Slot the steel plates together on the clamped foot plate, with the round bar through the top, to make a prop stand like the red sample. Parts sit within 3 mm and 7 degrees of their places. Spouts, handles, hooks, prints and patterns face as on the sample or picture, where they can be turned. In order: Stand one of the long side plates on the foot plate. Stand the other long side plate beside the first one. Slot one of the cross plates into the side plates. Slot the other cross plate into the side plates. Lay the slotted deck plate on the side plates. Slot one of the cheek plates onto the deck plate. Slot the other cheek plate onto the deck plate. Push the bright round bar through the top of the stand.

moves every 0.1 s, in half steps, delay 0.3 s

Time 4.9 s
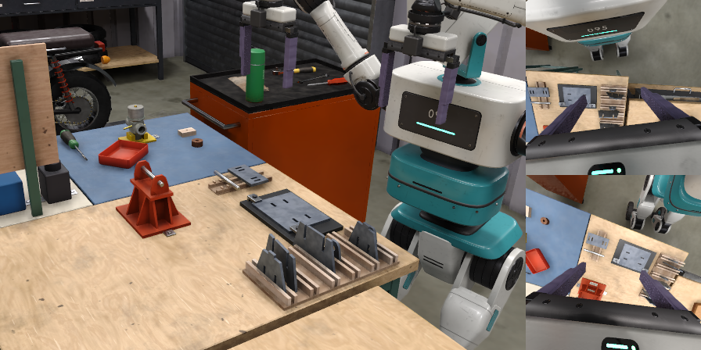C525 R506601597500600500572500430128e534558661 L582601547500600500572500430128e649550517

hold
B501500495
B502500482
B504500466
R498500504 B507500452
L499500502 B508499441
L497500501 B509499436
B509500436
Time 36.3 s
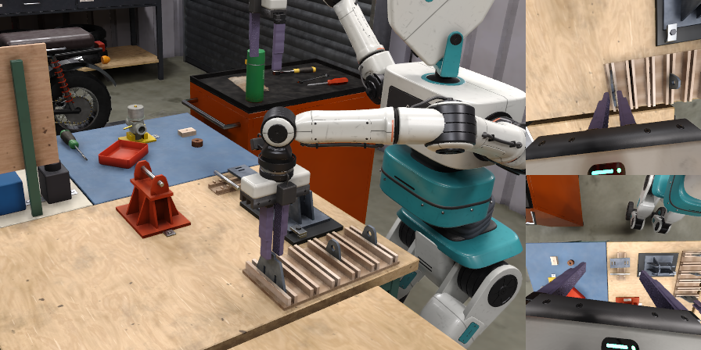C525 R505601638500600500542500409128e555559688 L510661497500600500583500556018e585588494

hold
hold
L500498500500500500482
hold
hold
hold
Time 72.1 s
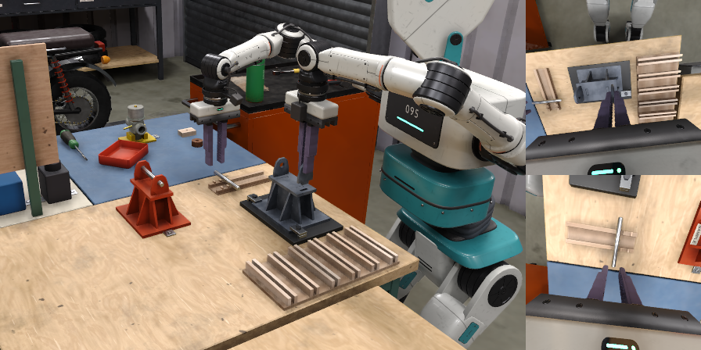C525 R474668623500600500418500443026e522595681 L530644561500600500558500418006e583576508

hold
hold
L500504500
L498510499
L499512497
L501512498
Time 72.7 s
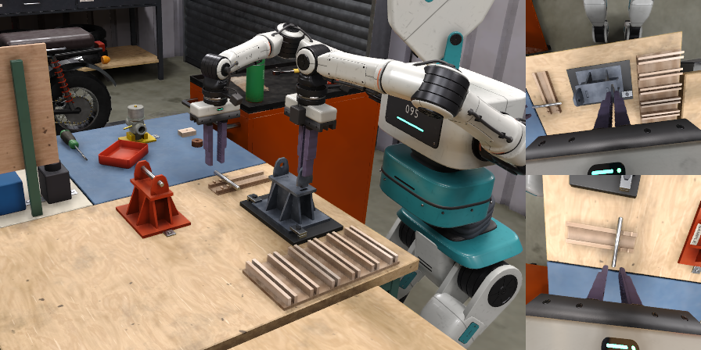C525 R474668623500600500418500443026e522595681 L530645562500600500556500417006e583576508

L500510500
L500510500
hold
L500502500
hold
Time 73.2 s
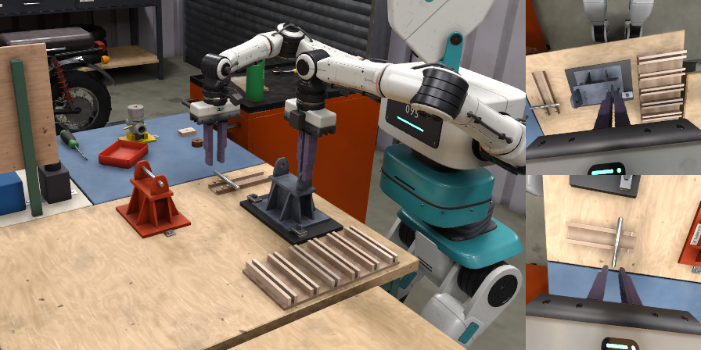C525 R474668623500600500418500443026e522595681 L530648561500600500556500417006e582578507

hold
hold
hold
L500502500500500500512
hold
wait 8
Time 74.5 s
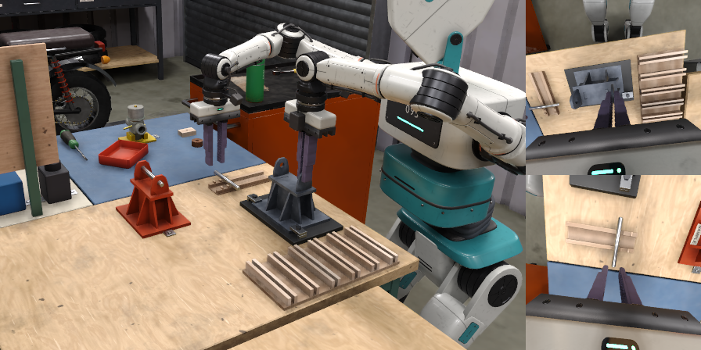C525 R474668623500600500418500443026e522595681 L530649561500600500556500417006e582578507

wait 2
R500510500 L500486500
R500520500 L501468498500500500507
R502532501 L509450487
R502538501 L520442470500500500512
R500530500 L536456446e545478460
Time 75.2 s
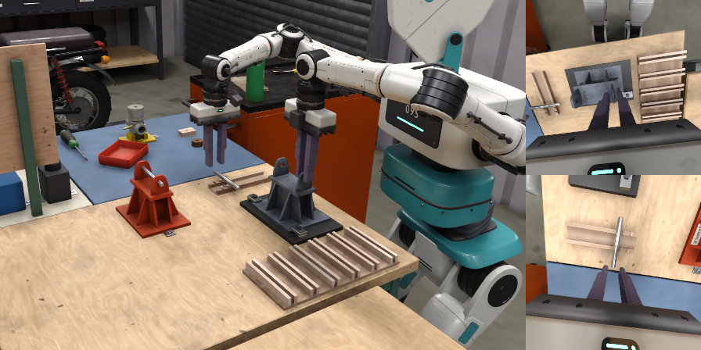C525 R474670623500600500418500443026e522596681 L530647561500600500556500417018e582578507

R500520500500500500474 L549478429500500500516e557486441
R500510500 L555490418e561498432
L555494418499500497504e561506432
R500500500 L553496421499500497500e562510439
L549496426e560512447
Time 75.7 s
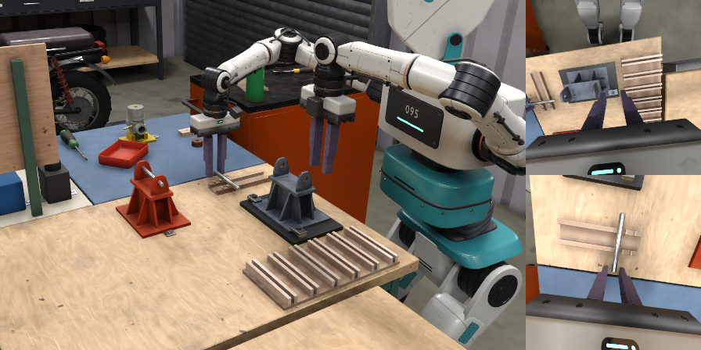C525 R474677623500600500418500443024e521599681 L539636548499600500556501417034e592573498

L537498445e546512463
L522498464e529508479
L511500483
L504500497498500499503
L500500500
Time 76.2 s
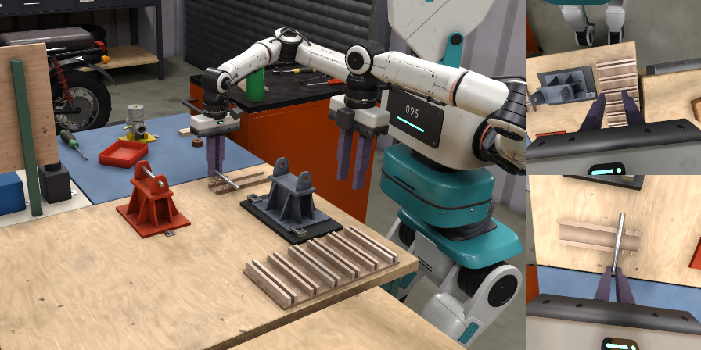C525 R474677623500600500418500443011e521599681 L551635529499600500556501417038e609576483

hold
hold
hold
hold
hold
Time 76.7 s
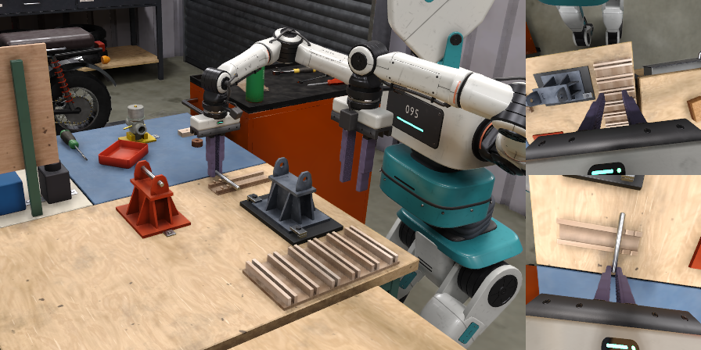C525 R474677623500600500418500443011e521599681 L552635528500600500556500417041e611576481

R500484500
R504466497
R524448483
R548438471
R562434462e512464499
R569438456e510462494
R571442457501502498500
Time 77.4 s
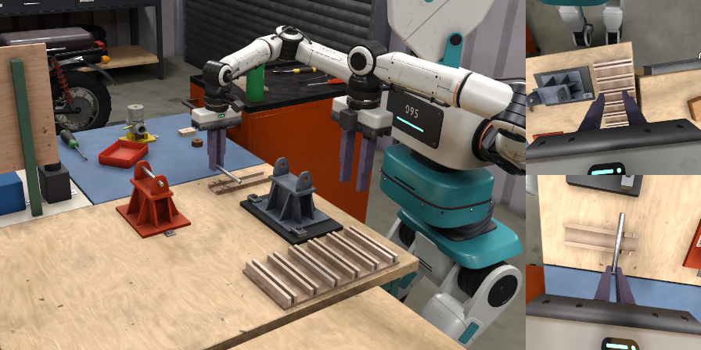C525 R476671622500600500418500443011e522596681 L552635528500600500556500417041e610576482

R565448459
R551460470
R532474480
R515488492
hold
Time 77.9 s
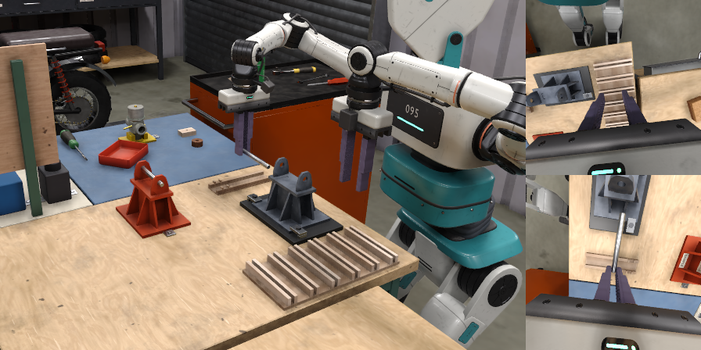C525 R494654611499600501417500444011e524587680 L552635528500600500556500417041e610576481

R499500497498500499500
hold
R500500500
hold
hold
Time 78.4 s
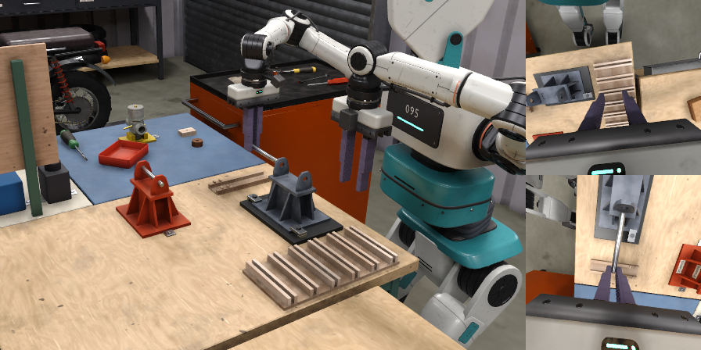C525 R499651608500600500417500444011e525585678 L552635528500600500556500417041e610576481

R500498500
hold
R502498496
R505500491
R505500489
R507500490
R506500492
R505500494
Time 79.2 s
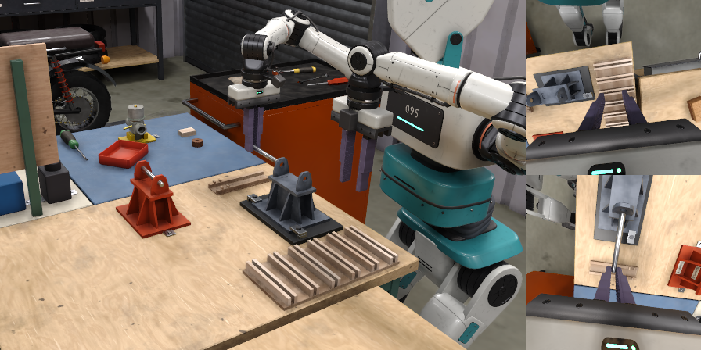C525 R499651607500600500417500444011e524585678 L552635528500600500556500417041e610576481

R504498496
hold
R500500500
hold
R501500498
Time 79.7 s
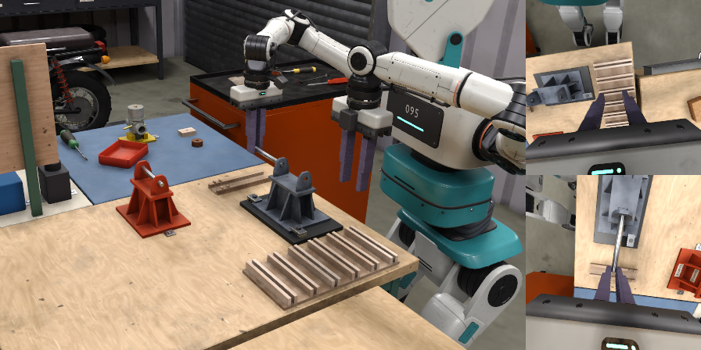C525 R501651605500600500417500444011e524585677 L552635528500600500556500417041e610576481

R508498488
R517498475
R526500462e497486471
R531500453e497484465
R531498451e497486462
R532498454e496488464
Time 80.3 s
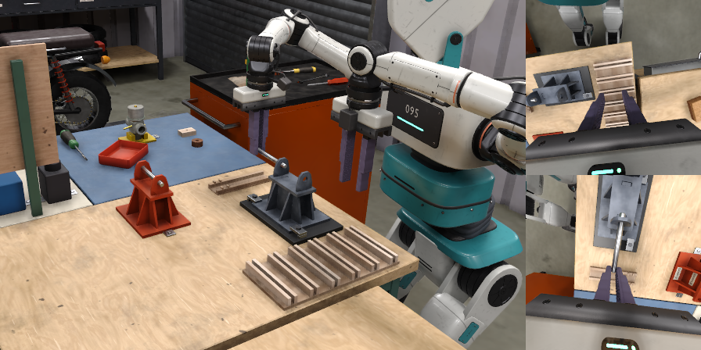C525 R503651602500600500417500444011e524584675 L552635528500600500556500417041e610576481

R527500460e496490469
R521500468
R511500483
R504500496
hold
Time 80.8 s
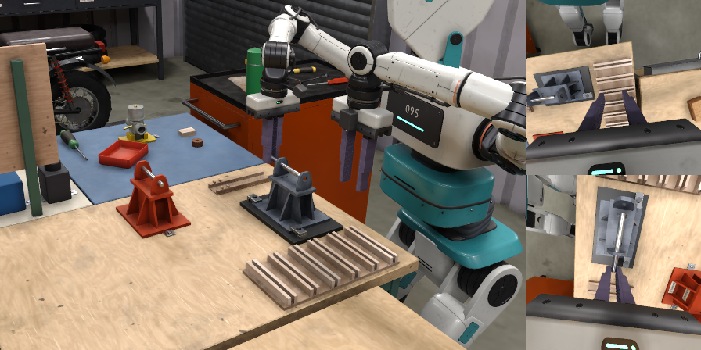C525 R511651589500600500417500444011e523580664 L552635528500600500556500417041e610576482

hold
hold
R502498496
R504498493
R506500492
R507500490
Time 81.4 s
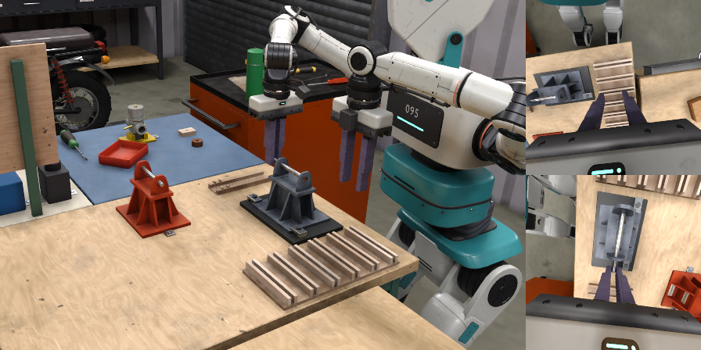C525 R512651588500600500417500444011e522580662 L552635528500600500556500417041e610576481

R507500490
R505500491
R505498491
R506498492
hold
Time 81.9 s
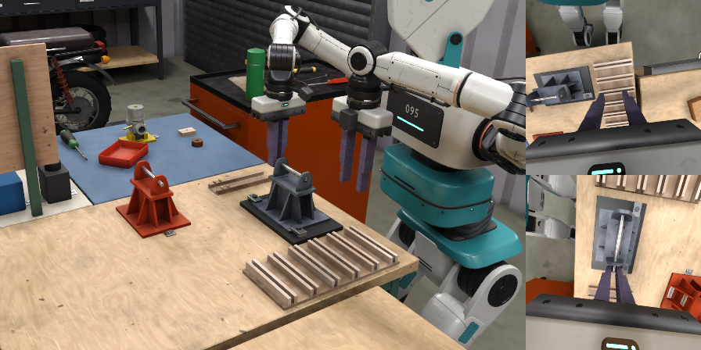C525 R514651586500600500417500444011e522579660 L552635528500600500556500417041e610576481

R501500498
hold
hold
R500500500500500500515
hold
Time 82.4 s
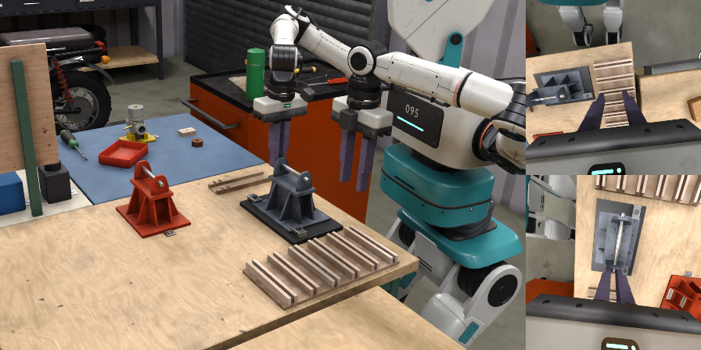C525 R515651584500600500417500444011e522579659 L552635528500600500556500417041e610576481

hold
hold
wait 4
R498488504500500500504
R496474507500500500517
R493454510
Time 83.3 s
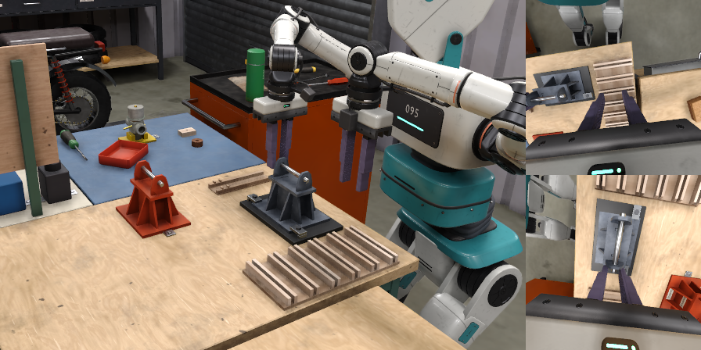C525 R515651584500600500417500444026e522579659 L552635528500600500556500417041e610576481

R492436512500500500524
R495426511e518472505
R495428509500500500505
R496446507
R498468504
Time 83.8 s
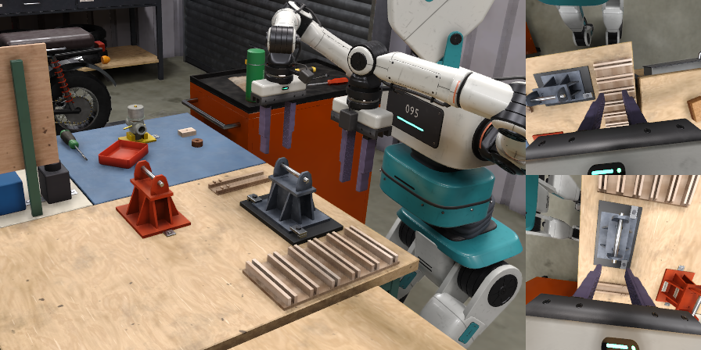C525 R513639586500600500417500444055e524577661 L552635528500600500556500417041e610576481

R499486502
R500496500
hold
R500500500
hold
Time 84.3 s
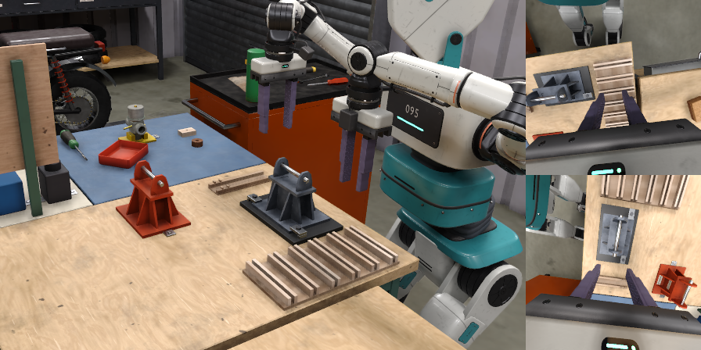C525 R513628588500600500417500444060e527572661 L552635528500600500556500417041e610576481

hold
hold
hold
hold
hold
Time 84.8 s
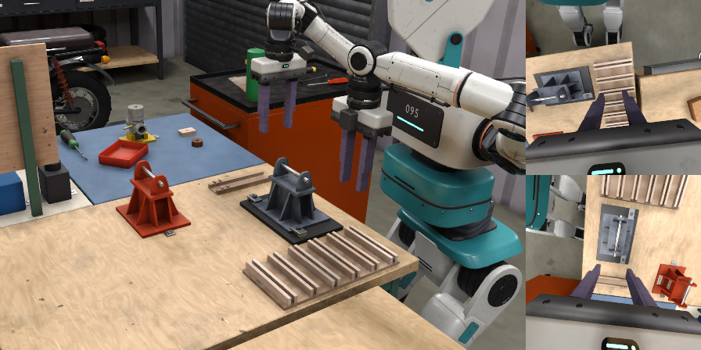C525 R513628588500600500417500444060e527572661 L552635528500600500556500417041e610576481

hold
hold
hold
hold
hold
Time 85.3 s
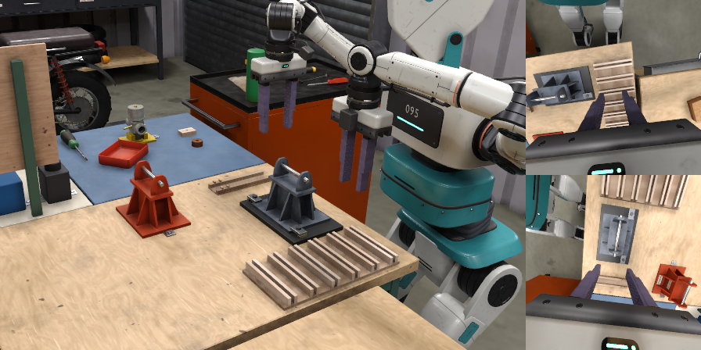C525 R513628588500600500417500444060e527572661 L552635528500600500556500417041e610576481

done
